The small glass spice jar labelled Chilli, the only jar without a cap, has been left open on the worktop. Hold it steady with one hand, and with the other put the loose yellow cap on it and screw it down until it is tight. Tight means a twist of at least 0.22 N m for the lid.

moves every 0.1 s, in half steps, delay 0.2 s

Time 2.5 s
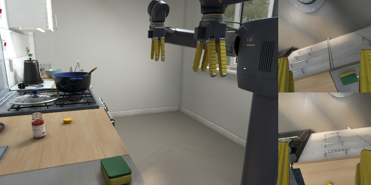C512 R523514509500600500507500400110e536478591 L553519413500600500507500400111e581468331

hold
R486504497499510502500
R465512492496524505492
R432522483493542508500
R403532475490562511492
R381538470485576512500
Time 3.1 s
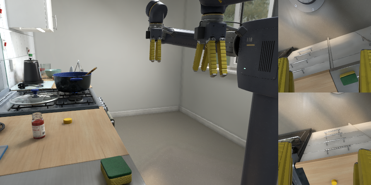C512 R518516508498600498496498400103e536479591 L553519413500600500507500400111e581468331

R373542469481582512494
R371544470479582512500e474564466
R371544468477584511493e474568459
R371544468473584510500e473568455
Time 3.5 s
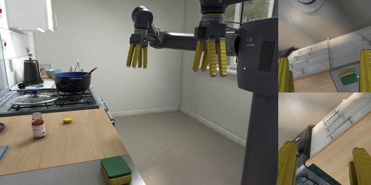C512 R494523502488599491446486417091e531487585 L553519413500600500507500400111e581468331

R371542468471582509493e476566452
R369542468470580507500e477566445
R369542468466580505494e477568437
R371546468465582505500e482564437
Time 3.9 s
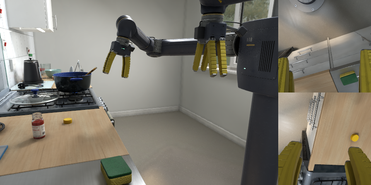C512 R464533494475595483409471471079e524503573 L553519413500600500507500400111e581468331

R375552470461582502494e484554435
R380560469460582501500e484546435
R383568470456582498497e487546432
R398584476457580496500e494554432
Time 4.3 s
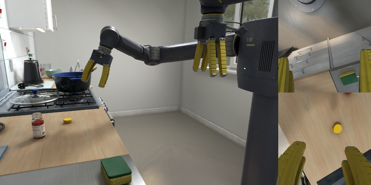C512 R442542489466591477408472526068e521512562 L553519413500600500507500400111e581468331

R418596480458574492500e497554440
R446592486467560493500e503550454
R471572492477542494500
R489544496486524497500
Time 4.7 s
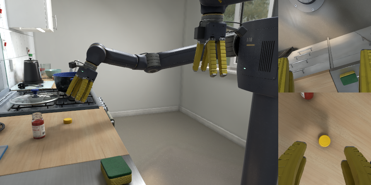C512 R422562484457586472438494578066e519523546 L553519413500600500507500400111e581468331

R496518499
R500504500
hold
R500500500500500500497
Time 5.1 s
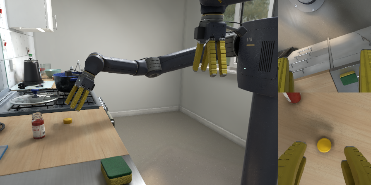C512 R420568483456585471446500584066e520527544 L553519413500600500507500400111e581468331

R495508496
R489518494500500500495
R481534489
R474550485
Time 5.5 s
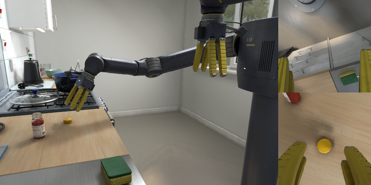C512 R420569483456585471446500584066e520527544 L553519413500600500507500400111e581468331

R472554482500500500494
R474548485499502502493
R481534489501502503500
R488524492
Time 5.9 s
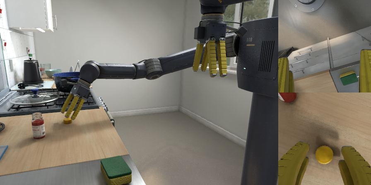C512 R414578480456585471446501584055e519529534 L553519413500600500507500400111e581468331

R493512496
R498504499500500500500
hold
R500500500500500500460
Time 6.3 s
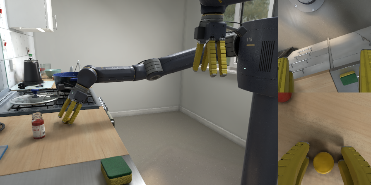C512 R412583478455585472447500585055e519528527 L553519413500600500507500400111e581468331

R500500500500500500460
R500500500500500500460
R500500500500500500460
R500500500500500500460
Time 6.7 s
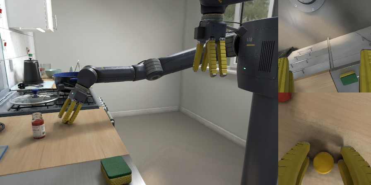C512 R412583478455585472447500584050e519528527 L553519413500600500507500400111e581468331

R500502500500500500490
R500502500500500500490
R500502500500500500490
hold
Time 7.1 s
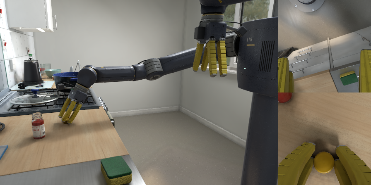C512 R412582478455585472447500585035e519528527 L553519413500600500507500400111e581468331

hold
hold
hold
R501488496
R508472490500496500500
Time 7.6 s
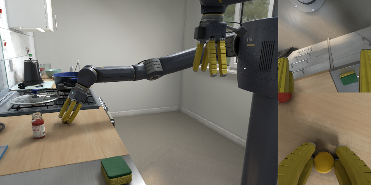C512 R412582478455585472447500585035e519528527 L553519413500600500507500400111e581468331

R528460469501488498500
R551462445501480496500
R570476427503474497500
R579492417503470497500
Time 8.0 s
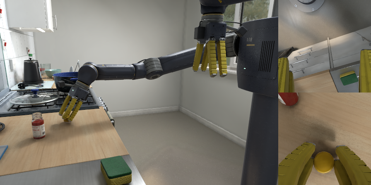C512 R415578476456585471444500583035e519527530 L553519413500600500507500400111e581468331

R583502412501468496500e506522500
R581502412499466496500e508520490
R584500410499466496500e505518487
R583500412499466497500
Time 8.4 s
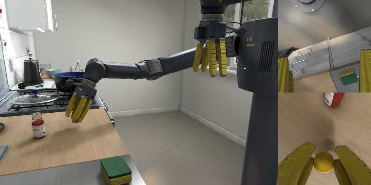C512 R430575460464586465429499570035e520530533 L553519413500600500507500400111e581468331

R583502412498466499500
R581500412498468499500
R578498415498470499500
R574500422496470501500
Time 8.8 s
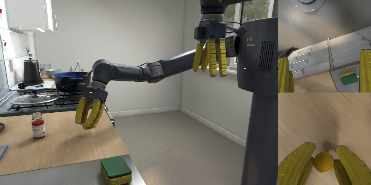C512 R447575442474587457414500551035e521534530 L553519413500600500507500400111e581468331

R564508431496474501500
R553516444496480501500
R537528460497486501500
R523534476498490499500e512528483
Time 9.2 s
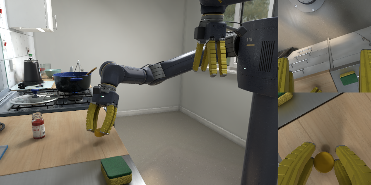C512 R462575426483585451406500533035e522536525 L553519413500600500507500400111e581468331

R510532489
R504522495
R503512499499500502500
R500504500
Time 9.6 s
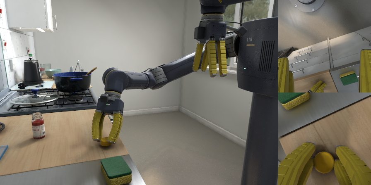C512 R468582419487585449403501525035e524541521 L553519413500600500507500400111e581468331

hold
hold
R500500500
hold
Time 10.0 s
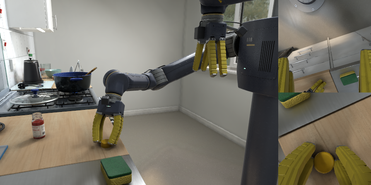C512 R468582419486585449403500525035e524541521 L553519413500600500507500400111e581468331

hold
hold
R500500500500500500525
hold
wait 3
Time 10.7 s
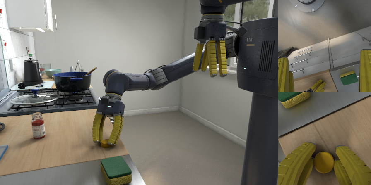C512 R468582419486585449403500525035e524541521 L553519413500600500507500400111e581468331

hold
hold
hold
R500498500 L496502501500494500500
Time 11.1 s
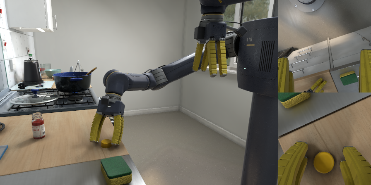C512 R468582419486585449403500525061e524541521 L553519413500600500507500400111e581468331

R499494502 L484506503500476500500
R500484506 L469510504500454500495
R500468513 L451516506500430500500
R493456519497502501500 L440520507500412500491
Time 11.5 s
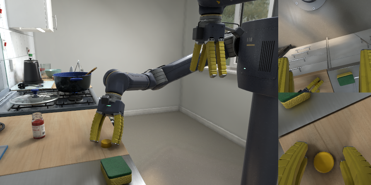C512 R468581420486585449403500525061e524541521 L551520413500600500518500402111e580468332

R477450530492508506500 L434522507500404500500
R461456539486512510504 L432524508500400500493e468538525
R444470546481514512500 L432524508499400502500e467540527
R435484547478516514507 L432524508499400502496e469540528
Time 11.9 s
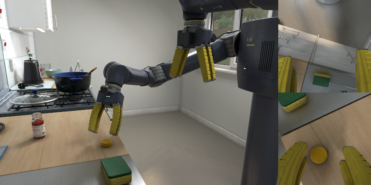C512 R465572424482582446404498529061e523538526 L539524414501600500572500431100e575473335

R431490548476518515500 L433522509499400502500e469538529
R431490548474518514510 L433522509499400502496e470538532
R428490549474518514500 L433522509499402502500e472536533
R428490549474518514500 L432524508499402502496e471536534
